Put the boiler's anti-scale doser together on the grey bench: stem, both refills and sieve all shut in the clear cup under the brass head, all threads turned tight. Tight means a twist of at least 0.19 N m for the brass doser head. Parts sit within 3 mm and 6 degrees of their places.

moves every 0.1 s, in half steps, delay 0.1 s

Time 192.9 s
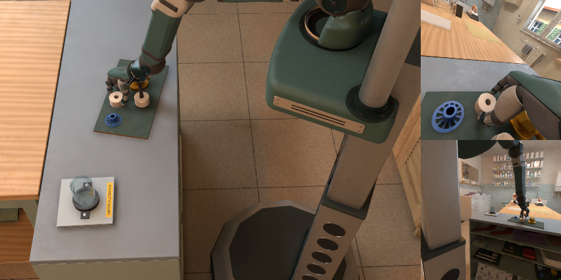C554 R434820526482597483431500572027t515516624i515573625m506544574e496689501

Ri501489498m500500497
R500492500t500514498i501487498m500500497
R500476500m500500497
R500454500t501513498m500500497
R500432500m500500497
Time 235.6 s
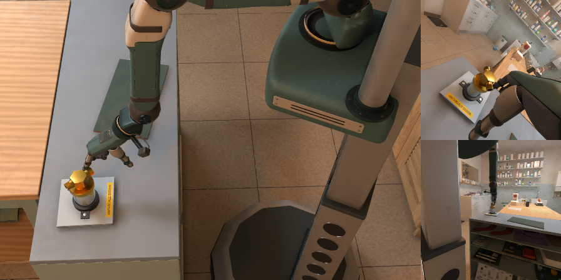C554 R438794445499600500401499489070t515487623i517602625m507543574e484655453

R512460497490514499500i502495501
R516460499484522499500i502500500
R522466504480528500500i497510497
R527470506478530500500i496513496
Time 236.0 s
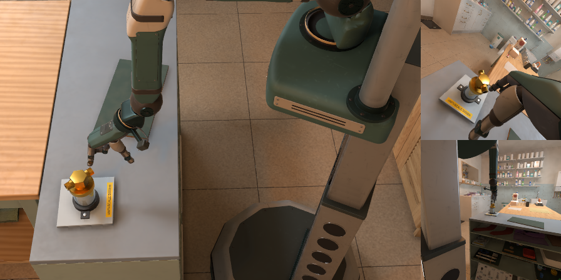C554 R440786444499600493400499499065t515487623i520592628m507543574e485648454

R533474507478530502500i495512496
R537476507478528504500
R541480509478528504500
R541482509478526504500i500504499
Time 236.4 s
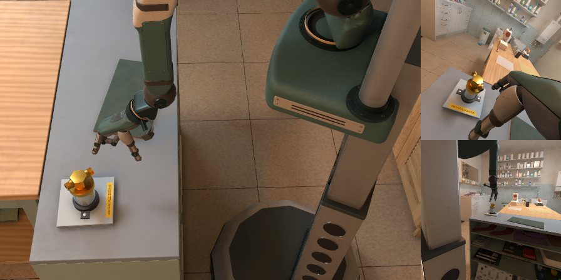C554 R447781445495597478402499520070t515487623i515602625m507543574e486643455

R535484507482522505500
R527488506486516505500
R516494505492510503500
R508498501496506500500
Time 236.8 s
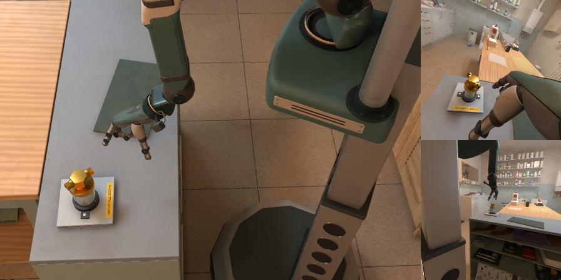C554 R453777447487593467406499535072t515487623i515605624m507543574e486641457

R504500500498502500500
hold
hold
hold
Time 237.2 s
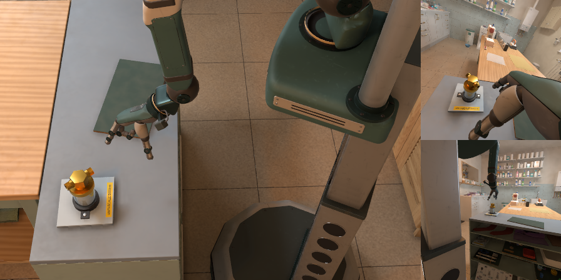C554 R454777447486593465407500538072t515487623i515605624m507543574e486641457

hold
hold
hold
hold
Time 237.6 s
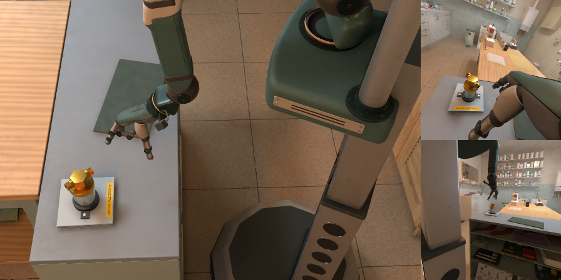C554 R454777447486593465407500538072t515487623i515605624m507543574e486641457

hold
hold
hold
hold
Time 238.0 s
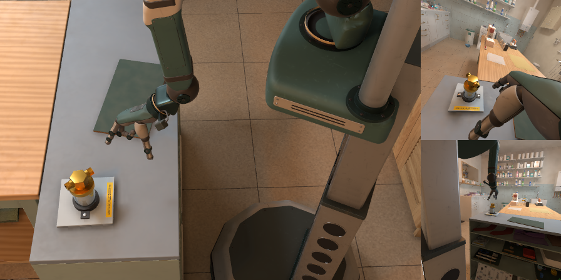C554 R455777447486593465407500538072t515487623i515605624m507543574e486641457

done
